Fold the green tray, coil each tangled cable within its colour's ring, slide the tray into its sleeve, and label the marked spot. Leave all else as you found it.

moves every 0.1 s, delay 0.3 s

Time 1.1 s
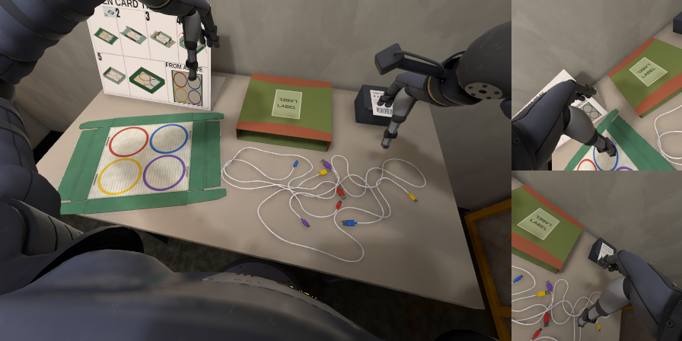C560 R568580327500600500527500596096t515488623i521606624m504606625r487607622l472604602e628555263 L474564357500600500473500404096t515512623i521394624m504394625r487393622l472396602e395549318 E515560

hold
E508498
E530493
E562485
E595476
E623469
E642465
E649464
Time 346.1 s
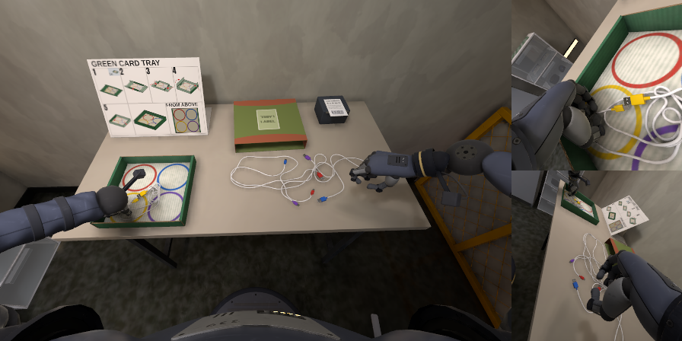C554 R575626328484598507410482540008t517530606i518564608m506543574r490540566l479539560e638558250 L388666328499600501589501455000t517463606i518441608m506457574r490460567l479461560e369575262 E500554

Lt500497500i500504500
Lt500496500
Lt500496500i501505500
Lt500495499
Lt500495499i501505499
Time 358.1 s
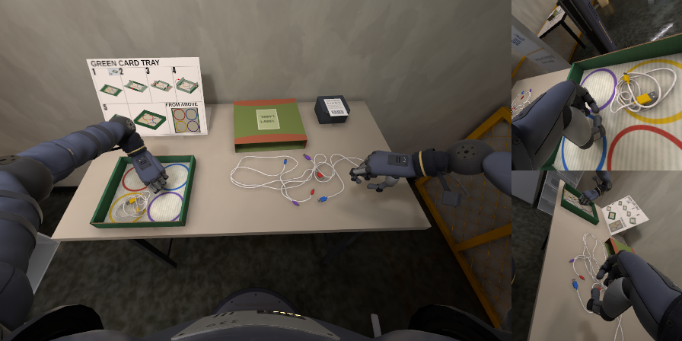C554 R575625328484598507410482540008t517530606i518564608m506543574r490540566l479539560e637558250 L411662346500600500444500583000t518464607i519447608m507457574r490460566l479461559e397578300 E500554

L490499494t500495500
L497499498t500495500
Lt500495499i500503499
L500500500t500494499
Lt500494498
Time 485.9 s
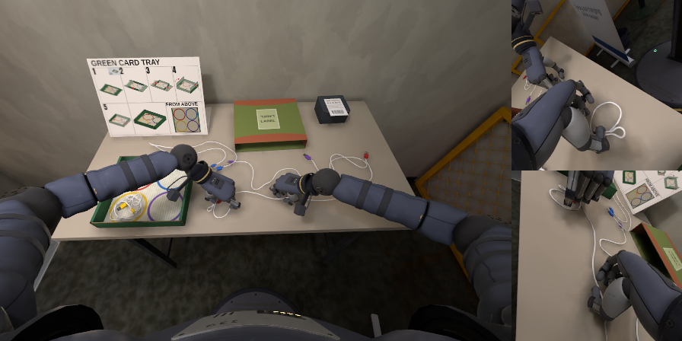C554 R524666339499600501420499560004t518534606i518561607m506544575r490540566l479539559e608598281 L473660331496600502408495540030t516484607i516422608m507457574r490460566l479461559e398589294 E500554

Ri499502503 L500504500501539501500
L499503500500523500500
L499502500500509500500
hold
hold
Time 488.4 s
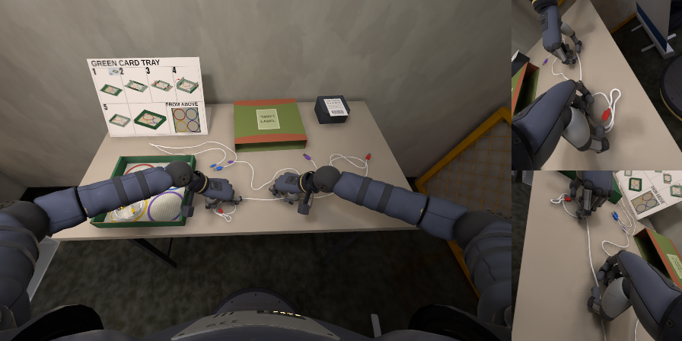C554 R524666339499600501415499553004t518533606i518560608m506544575r490540566l479539559e608596282 L473666332495600499404495473029t516484607i516423607m507457574r490460566l479461559e390592284 E500554

L498504498499467500500
L499504498499464501500t500501500i499497502
L499504498500459501500i499497503e514529481
L498504499500455501500e520531482
L497504499499455501500e526531485
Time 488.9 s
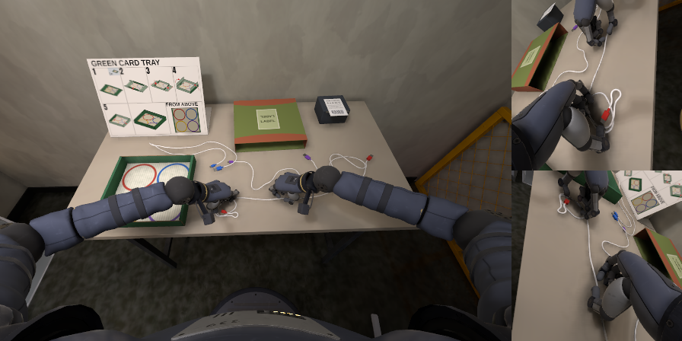C554 R524666339499600501415499553004t518533606i518560608m506544575r490540566l479539559e608596282 L473666331497600496427495432029t517484607i516422607m507457574r490460566l479461559e389598277 E500554

L497503499499460501500i499497502e528526489
L499496499499476501500
L500489499499497501500i499498502
Ri499500501 L500487501500523500500t499500500i499500500
Rt499501500 L499490501500542500500i500502498
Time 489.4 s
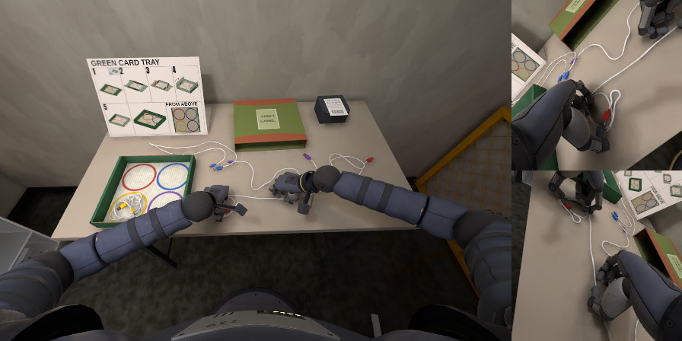C554 R524666339499600501415499553004t518533606i518560608m506544575r490540566l479539559e607596282 L473665330501600495496495400030t516484607i516421608m507457574r490460566l479461559e401614268 E500554

L498494501500549500500i501503498
L499497501500548499500
L500499501500544499500
L500499501500540499500
L501499501500536499500
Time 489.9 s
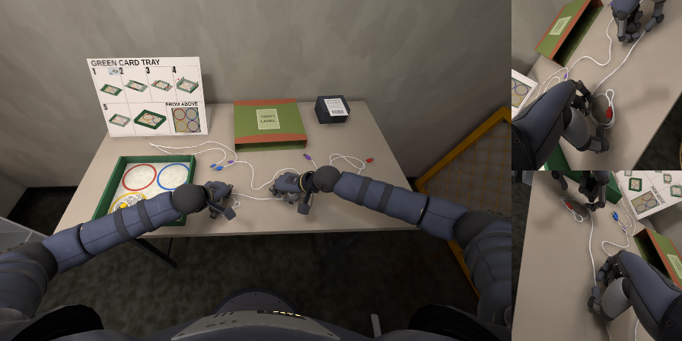C554 R524666339499600501415499553003t517534606i518560608m506544574r490540566l479539559e608596282 L473661330497600495451494413030t516484607i516421608m507457574r490460566l479461559e392604273 E500554

L500499501500534499500
L501499501500534499500
L501499501500536500500
L501500500499540500500
Ri499501500 L501500500499543500500
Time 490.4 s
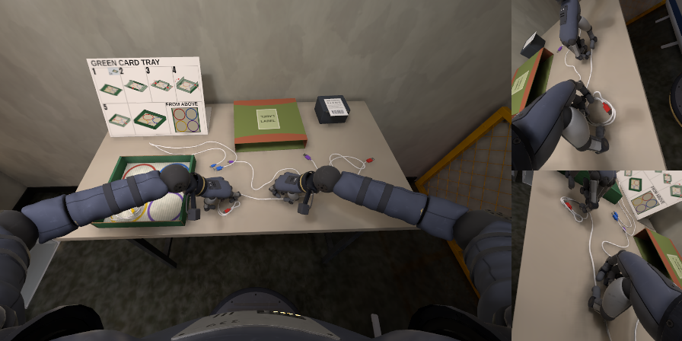C554 R524666339499600501415499553003t517534606i518560608m506544574r490540566l479539559e608596282 L473660330495600499406495467029t516484607i516422608m507457574r490460566l479461559e388591283 E500554

L502500500500548500500
L501500499500552500500e532497528
L501501499500554500500
Rt501499501 L501502500500553500500
L501504499500547500500
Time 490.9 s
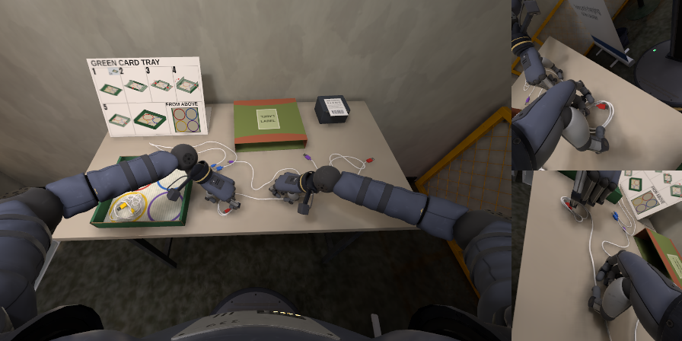C554 R524666339499600500415499553003t517534606i518560608m506544574r490540566l479539559e608596282 L473660330495600503413495549029t516484607i516422608m507457574r490460566l479461559e401589297 E500554

L500504500500539500500
Ri499501501 L500503500500523500500
hold
L499501500500501501500
Ri499500501
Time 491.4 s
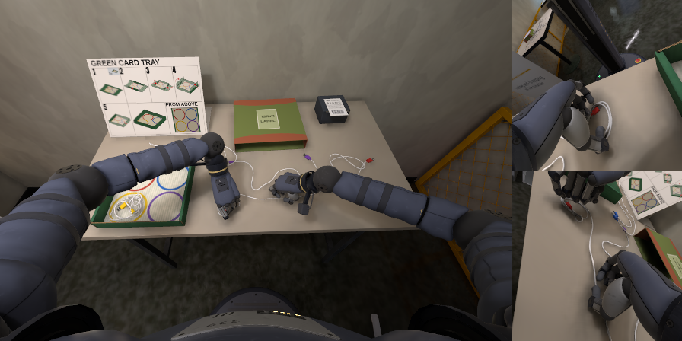C554 R524666339499600500415499553003t518534606i518560607m506544574r490540566l479539559e608596282 L474662330500600505478495597029t516484607i516422608m507457574r490460566l479461559e416588305 E500554

L500500501500502500500
L501500503500511500500e508495506
L501501505500521500500
L502503508500530500500
L502506508499533500500
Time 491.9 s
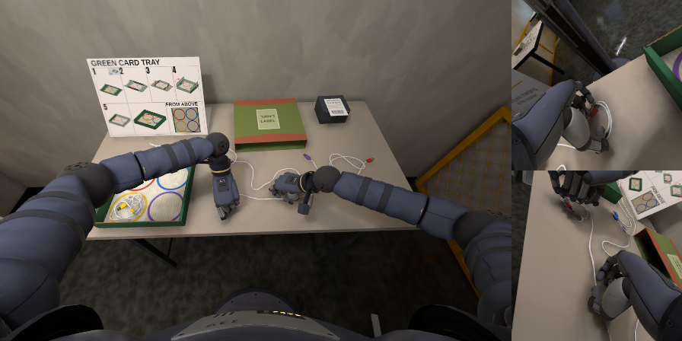C554 R524666339499600500415499553003t518534607i518560608m506544574r490540566l479539559e608596282 L474662330499600505482495598029t516484607i516422608m507457574r490460566l479461559e417588306 E500554

L502510506500522500500
Ri499501501 L501512502500505500500
Rt499500500 L499509499500485500500
L500505499500468500500e485505493
L500505499500455500500t501500500e474506489
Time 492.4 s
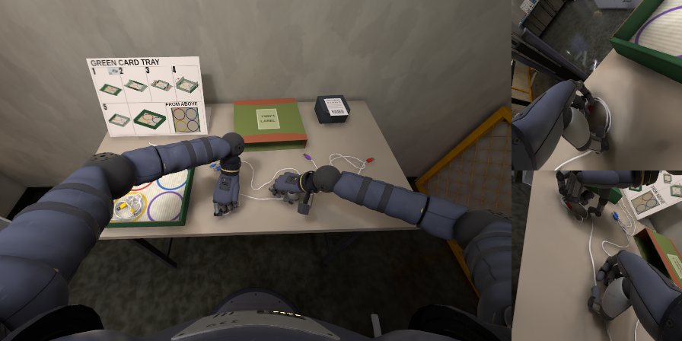C554 R524666339499600500415499553003t518534607i518560608m506544574r490540566l479539559e607596282 L474665334502600504527496596029t516484607i516422607m507457574r490460566l479461559e428587310 E500554

L500505499500447500500t502500500i498498502e465509483
L499505499500444500500t503500500i498497502e459510478
Rt501500500 L499505498500444500500e457509474
L499505498500446500500t504500500i498496502e459507472
L499505499500448500500t503501500i497496503e462505471
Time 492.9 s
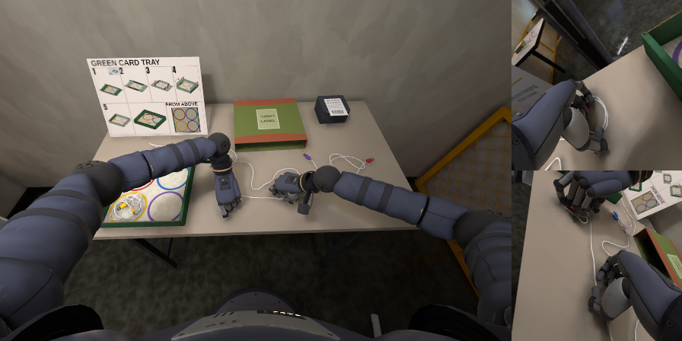C554 R524666339499600501415499553003t517534607i518560608m506544574r490540566l479539559e608596282 L474665333499600504470496595028t514484607i517424606m507457574r490460566l479461559e419589306 E500554

L499505500501452500500t503501500i497495503e467503473
L499505500501457500500e472501476
L499505500500461500500i497495503
L499505500500464500500i497495503
Ri500500501 L498505500500468500500
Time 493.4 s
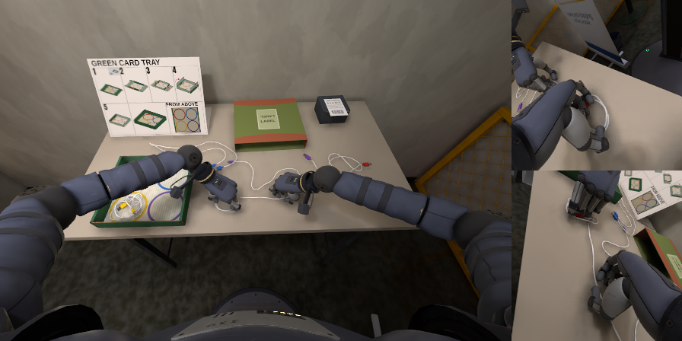C554 R524666339499600501415499553003t518534607i518560608m506544574r490540566l479539559e608596283 L474665333496600501404496526028t516483607i516424606m507457574r490460566l479461559e396592291 E500554

L498505500500470501500i498495503
L498505501499471501500t500501500
L497505501499472501500
L497505501499471501500
L496506501499470501500
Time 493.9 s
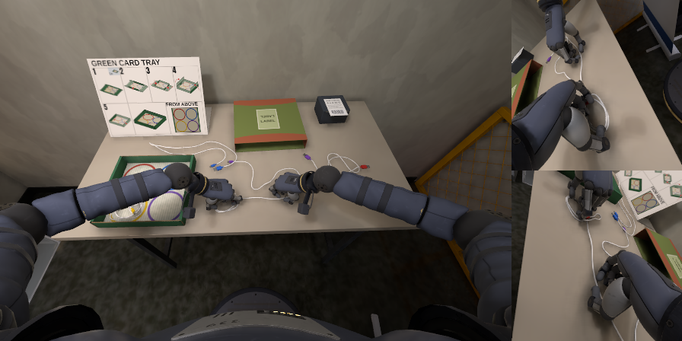C554 R524666339499600501415499553003t518534607i518560608m506544574r490540566l479539559e608596283 L474665332497600499404497474029t517484607i516422607m507457574r490460566l479461559e390592285 E500554

L496506501499467501500
L496506500499464502500t500501500
L496506500499459502500
L495506500499455502500t499501500
Ri499500500 L494506499498455501500i497498502e526529485
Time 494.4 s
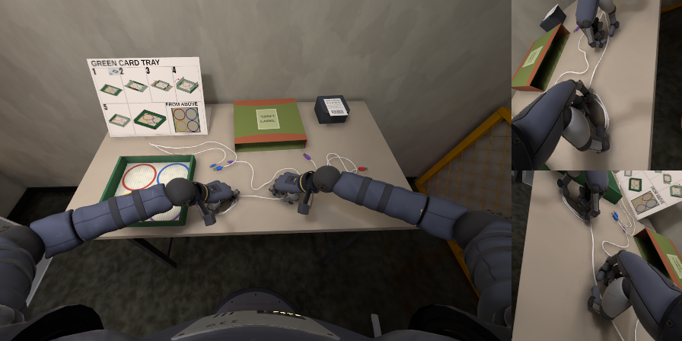C554 R524666339499600501415499553003t518534607i518560608m506544574r490540566l479539559e608596283 L474665331499600497429497430030t517484607i516421608m507457574r490460566l479461559e389599276 E500554

L495504498498461501500
L496498499499477501500i498499502
L498491500499496501500t500499500i498500502
L499488501499521501500i499502500
Rt499500500i499500501 L499489501499542501500i500503498
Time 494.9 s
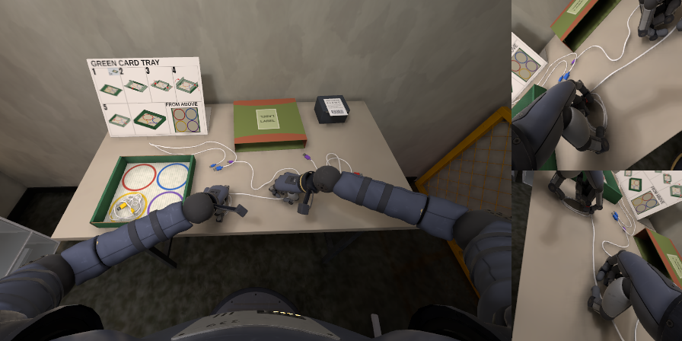C554 R524666339499600501415499553003t518534607i518560608m506544574r490540566l479539559e607596283 L474665330501600497496497400031t516485607i515420609m507457574r490460566l479461559e401615267 E500554

L498493501499549500500
L499496501500548499500i500501498
R501502499 L501499501500544499500
Ri499501501 L501499501500540499500
L501499501499536499500
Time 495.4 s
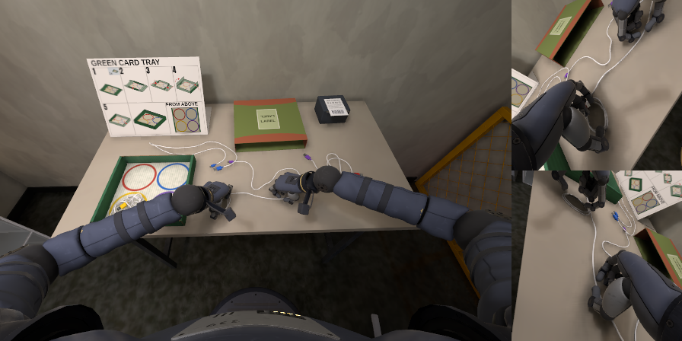C554 R524666339499600500415499553002t517534606i518559608m506544574r490540566l479539559e608596282 L473661330497600496444495417029t516484607i516422608m507457574r490460566l479461559e390601273 E500554

L500499501499534499500
Ri499501501 L500499501500535499500
L500500500500536499500
L501500500500539500500
L502500500500543500500
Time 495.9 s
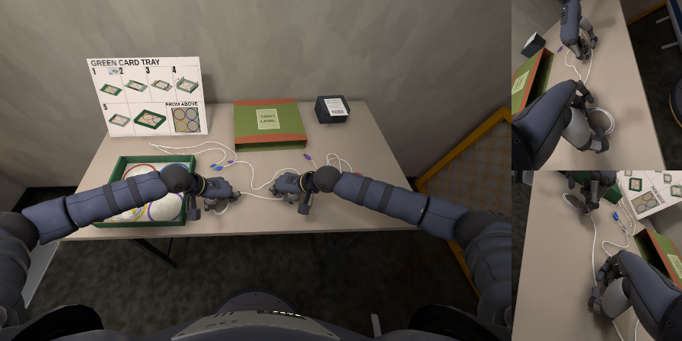C554 R524666339499600500415499553003t517534606i518559608m506544574r490540566l479539559e608596282 L473660330495600498406495467029t516484607i516422608m507457574r490460566l479461559e388592282 E500554

L502500500500548500500
L501500500500552500500e533497529
L501500500500554500500
L501502500500553500500
L501504499500548500500
